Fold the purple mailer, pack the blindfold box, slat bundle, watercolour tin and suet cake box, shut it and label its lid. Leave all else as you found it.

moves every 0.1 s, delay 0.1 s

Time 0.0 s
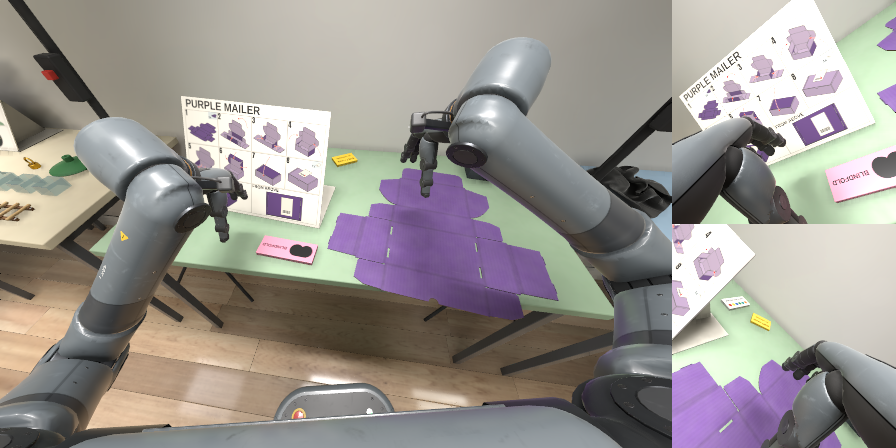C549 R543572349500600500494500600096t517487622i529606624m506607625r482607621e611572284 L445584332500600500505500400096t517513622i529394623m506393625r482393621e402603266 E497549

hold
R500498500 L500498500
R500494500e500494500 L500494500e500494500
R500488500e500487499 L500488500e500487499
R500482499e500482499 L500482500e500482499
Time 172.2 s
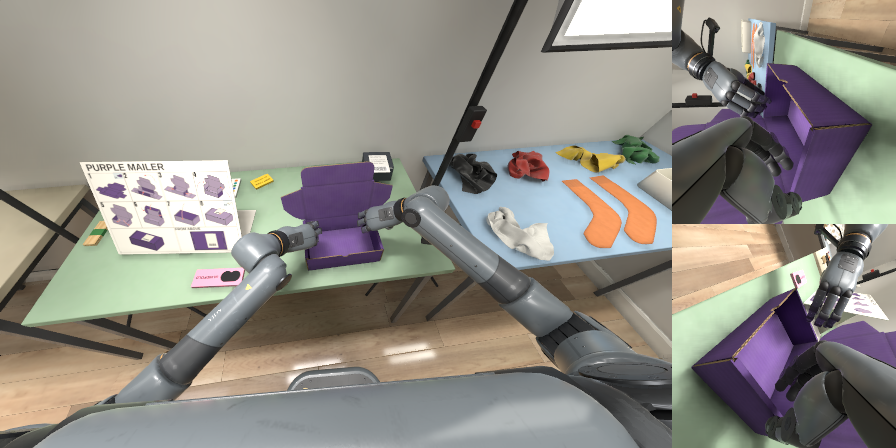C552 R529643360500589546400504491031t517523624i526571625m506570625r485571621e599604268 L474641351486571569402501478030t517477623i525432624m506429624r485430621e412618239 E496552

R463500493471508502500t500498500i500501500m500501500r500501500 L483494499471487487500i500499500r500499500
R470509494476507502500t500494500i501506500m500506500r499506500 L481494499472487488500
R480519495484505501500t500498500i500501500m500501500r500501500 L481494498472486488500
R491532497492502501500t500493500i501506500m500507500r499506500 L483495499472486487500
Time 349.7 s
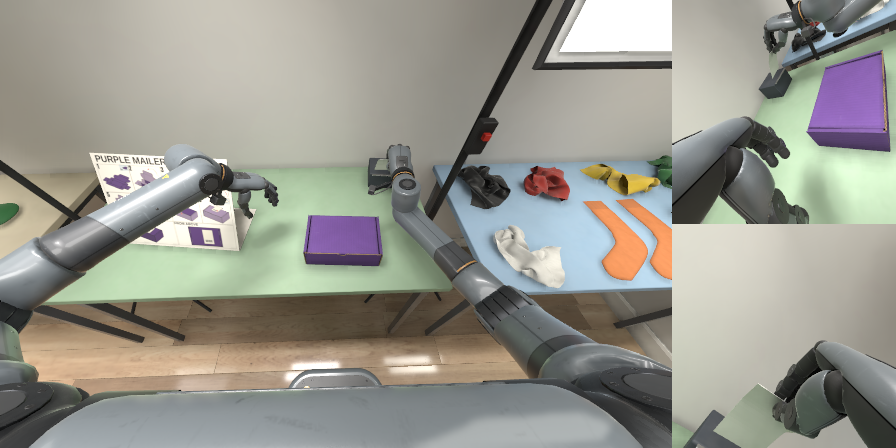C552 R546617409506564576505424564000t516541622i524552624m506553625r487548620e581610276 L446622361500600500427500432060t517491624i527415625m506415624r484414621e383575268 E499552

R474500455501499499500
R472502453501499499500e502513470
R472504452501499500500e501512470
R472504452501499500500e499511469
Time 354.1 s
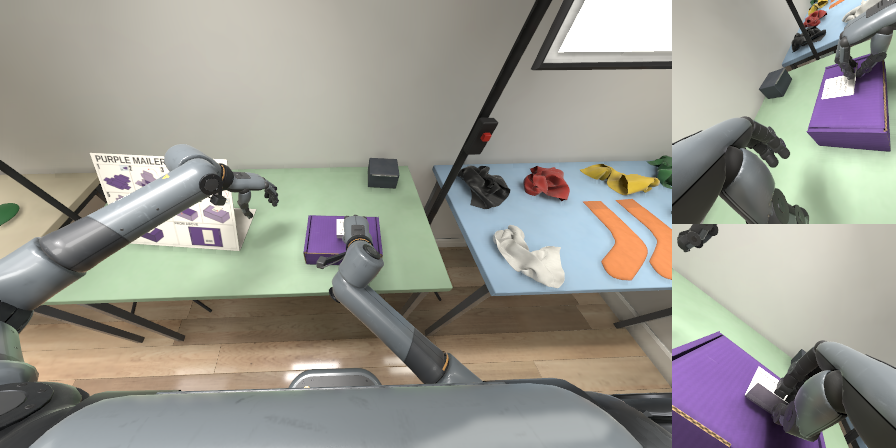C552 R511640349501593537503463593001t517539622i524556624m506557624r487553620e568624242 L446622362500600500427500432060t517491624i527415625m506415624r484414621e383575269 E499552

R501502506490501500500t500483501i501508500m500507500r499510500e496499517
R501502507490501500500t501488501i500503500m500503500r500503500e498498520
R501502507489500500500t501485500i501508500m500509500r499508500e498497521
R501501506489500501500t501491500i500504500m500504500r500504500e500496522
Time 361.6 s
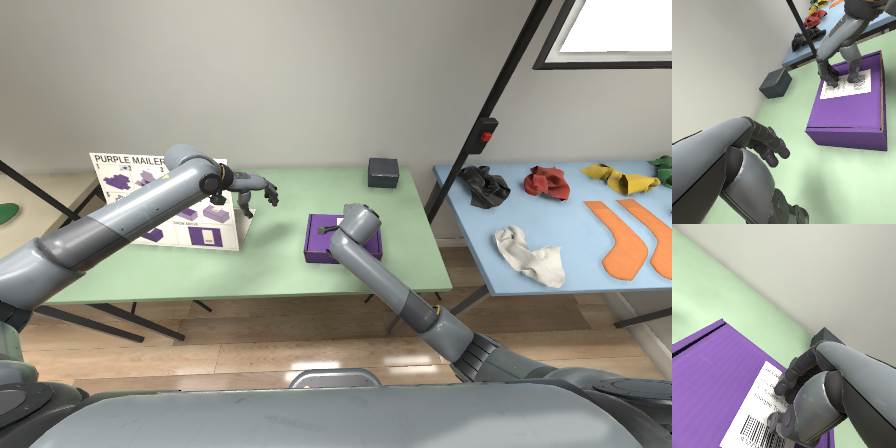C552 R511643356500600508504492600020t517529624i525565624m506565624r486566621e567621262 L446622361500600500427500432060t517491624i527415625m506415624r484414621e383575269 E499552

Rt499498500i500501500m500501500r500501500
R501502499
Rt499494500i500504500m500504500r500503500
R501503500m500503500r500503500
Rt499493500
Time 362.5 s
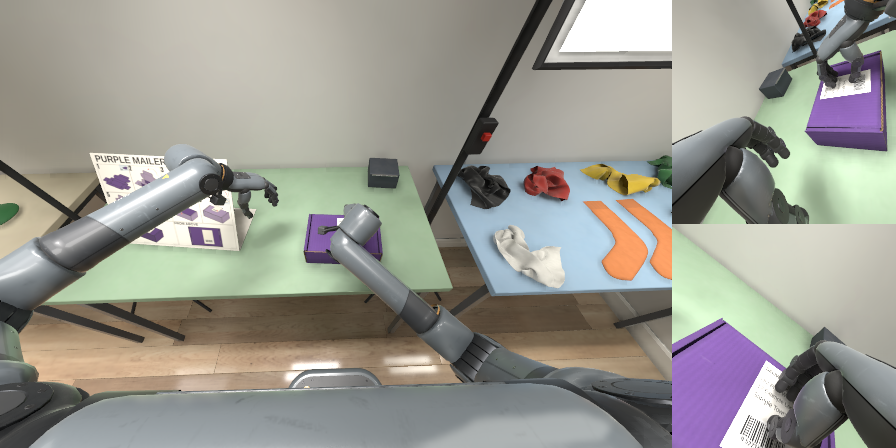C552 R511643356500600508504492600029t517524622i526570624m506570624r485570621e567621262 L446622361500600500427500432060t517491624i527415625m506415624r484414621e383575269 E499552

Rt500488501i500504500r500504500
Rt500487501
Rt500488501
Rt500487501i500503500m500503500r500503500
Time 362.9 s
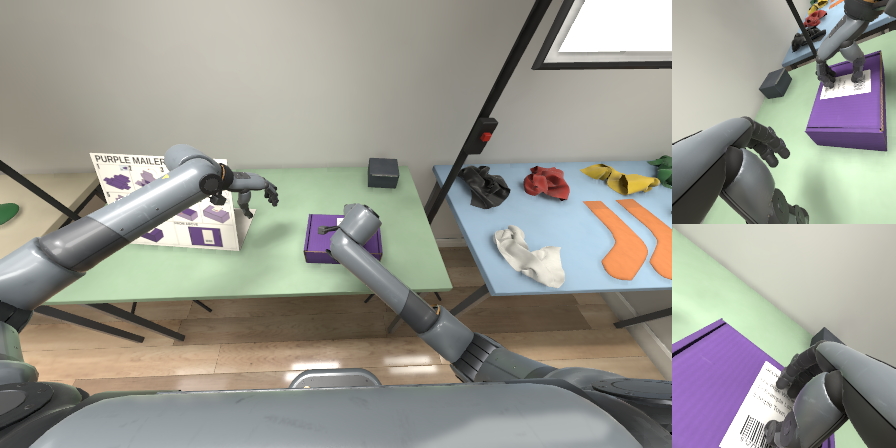C552 R511643357500600508504492600039t517518623i526575624m506574625r485575621e567621262 L446622361500600500427500432060t517491624i527415625m506415624r484414621e383575269 E499552

R500504499t500487501m500503500
Rt500486500i500504500m500505500r500504500
R501504499499500500500t500487500i500504500m500504500r500504500
Rt500488499i500504500m500504500r500505500
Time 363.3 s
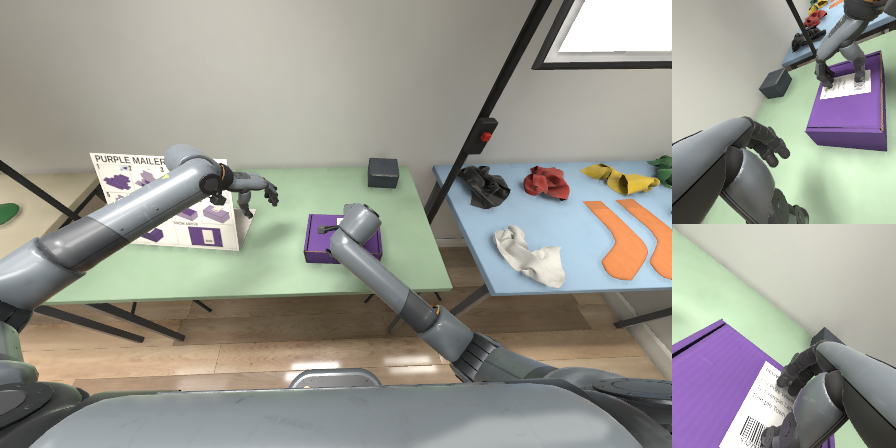C552 R511643356500600507504493600052t517510623i526579624m506579625r485579621e567621262 L446622361500600500427500432060t517491624i527415625m506415624r484414621e383575269 E499552

R501503500499500499500t500489499i500504500m500504500r500504500
R500503500499500499500t499490499i500505500m500505500r500505500
Ri500505500m500505500r500504500
R500502500499500500500t500493500i501506500m500506500r499506500
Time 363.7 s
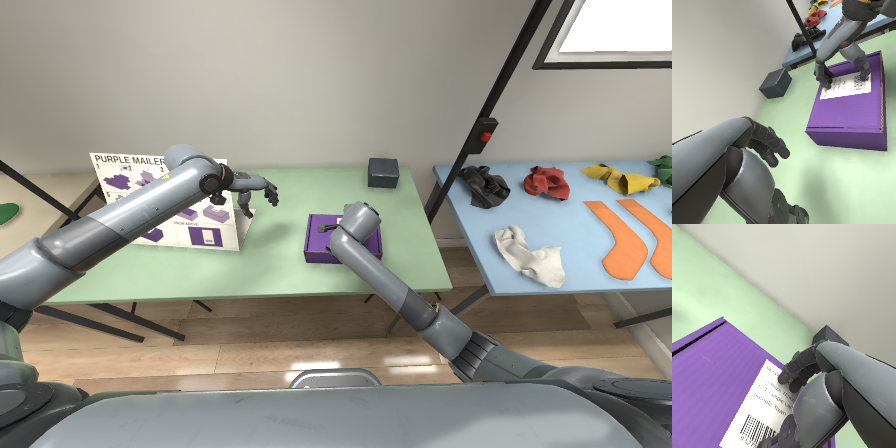C552 R511643356500600506504494600068t517500623i527584625m506584625r484584621e567620262 L446622361500600500427500432060t517491624i527415625m506415624r484414621e383575269 E499552

R501503500t500496500
R501503500499500500500t500498500i501505500m500507500r499506500
Rt500505500m500508500
R501503501499500500500t500503500i501506500m500511500r500505500
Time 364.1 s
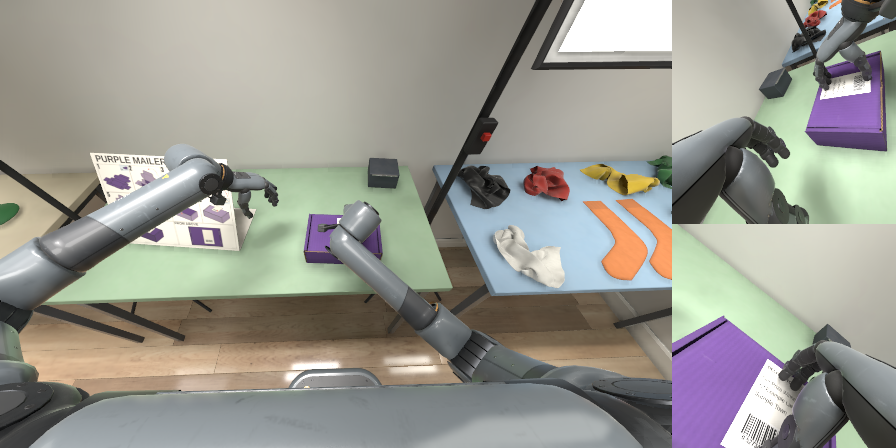C552 R511644356500600504504496600076t517497623i527590625m506588624r483591621e566620263 L446621362500600500427500432060t517491624i527415625m506415624r484414621e383575269 E499552

R501504501498500500500t500502501i501505500m500511501
Ri501506500m500510501r500503500
R501504500498500500500t500498501i501505500m500511501r500504500
Rt500498500i500503500m500511500
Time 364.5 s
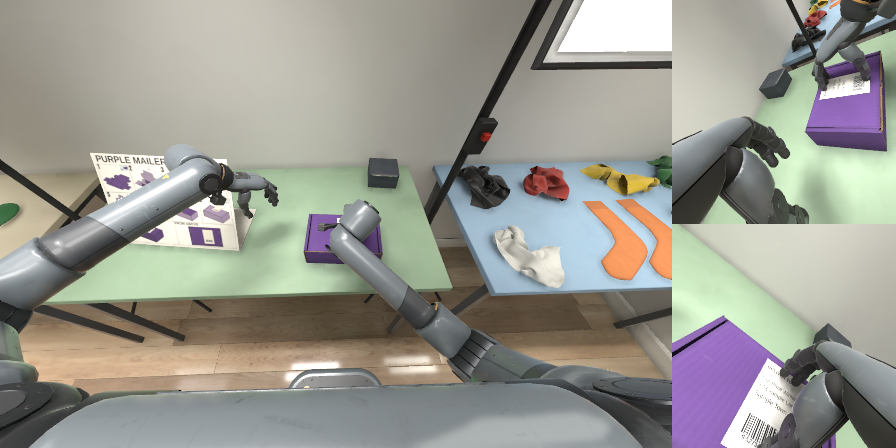C552 R511643357500600504504496600080t517499624i528596625m506595624r483594621e566620263 L446621362500600500427500432060t517491624i527415625m506415624r484414621e383575269 E499552

R501504501498500500500i500501500
Ri500499500
hold
Rm500503501
R501499501m500502501
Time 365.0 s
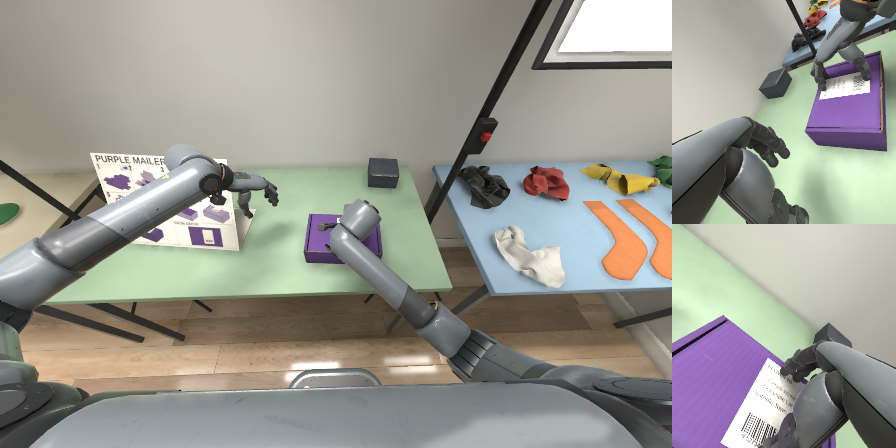C552 R511643357500600503504497600086t516497624i528597625m506601624r483597621e566620263 L446621362500600500427500432060t517491624i527415625m506415624r484414621e383575269 E499552

R501484500m500501501
R502469500m500498500
R508462499m500495500
R518464498m500495500
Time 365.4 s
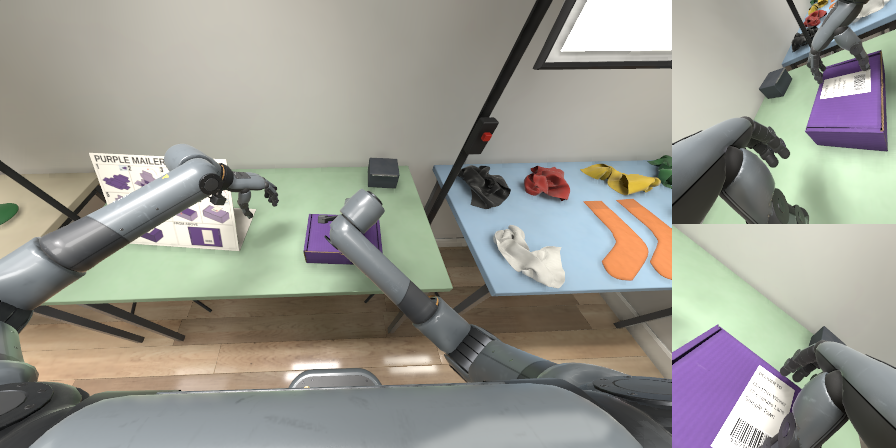C552 R512635356500600502504498600086t516497624i528597625m506602625r483597621e565620265 L446622361500600500427500432060t517491624i527415625m506415624r484414621e383575268 E499552

R532470497
R542476498
R544480498
R540482498
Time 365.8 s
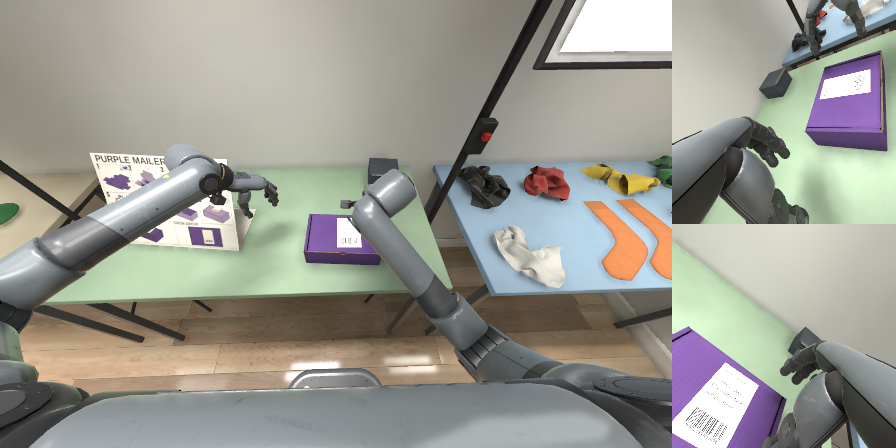C552 R529622355500600502504498600084t517497624i528597625m506598625r483597621e572619264 L446621361500600500427500432060t517491624i527415625m506415624r484414621e383575268 E499552

R531485498e516496498
R521490499
R511495500
hold
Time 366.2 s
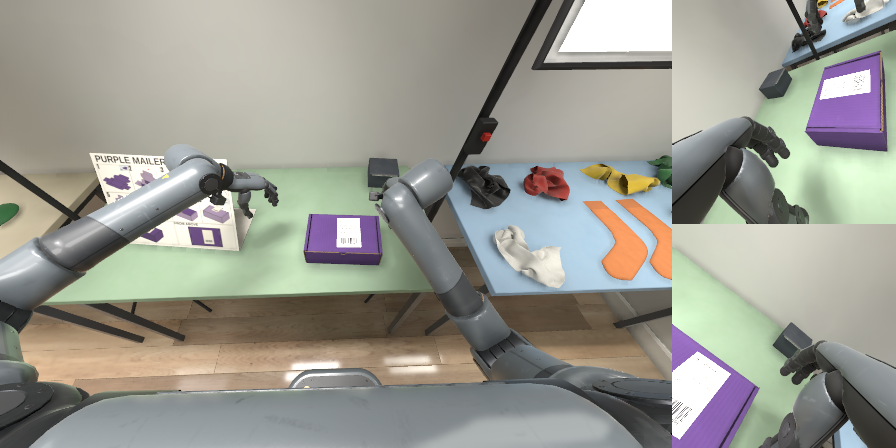C552 R539617354500600502504498600084t517497624i528597625m506598625r483597621e577618263 L446622361500600500427500432060t517491624i527415625m506415624r484414621e383575269 E499552

hold
hold
hold
hold
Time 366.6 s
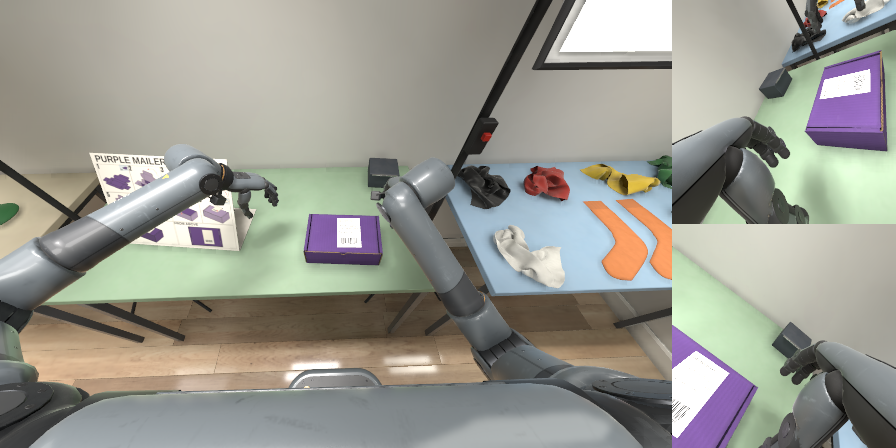C552 R539617354500600502504498600084t517497624i528597625m506598625r483597621e577618264 L446622361500600500427500432060t517491624i527415625m506415624r484414621e383575269 E499552

hold
hold
hold
hold
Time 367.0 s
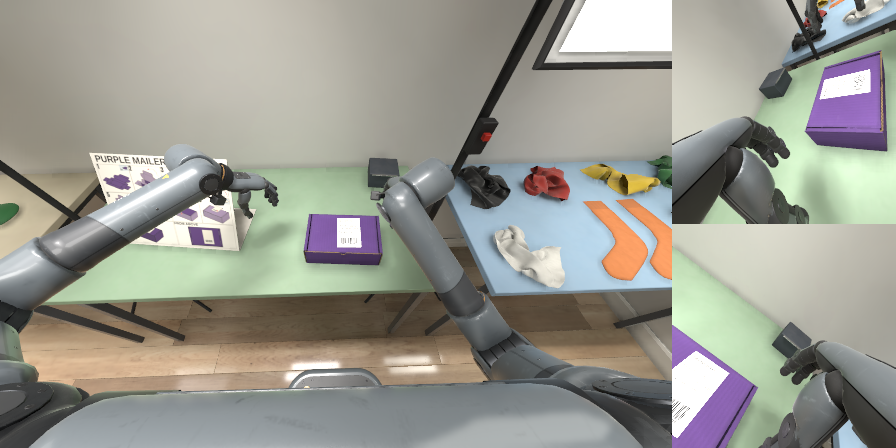C552 R539617354500600502504498600084t517497624i528597625m506598625r483597621e577618264 L446622361500600500427500432060t517491624i527415625m506415624r484414621e383575269 E499552

hold
hold
hold
hold
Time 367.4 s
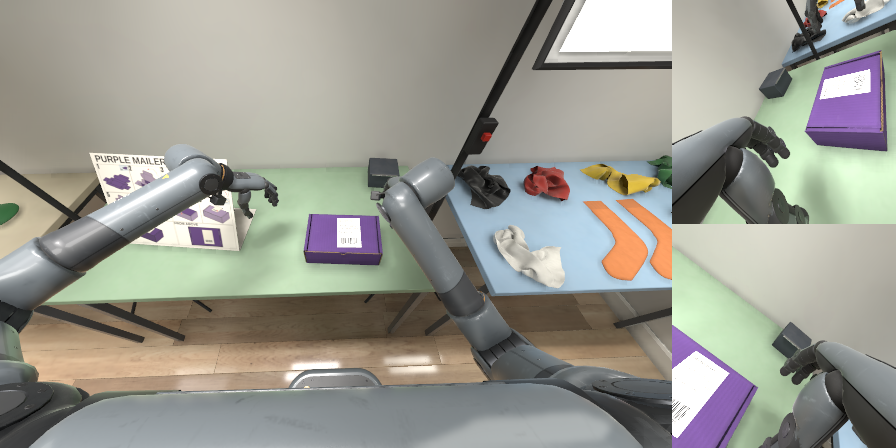C552 R539617354500600502504498600084t517497624i528597625m506598625r483597621e577618264 L446622361500600500427500432060t517491624i527415625m506415624r484414621e383575269 E499552

done
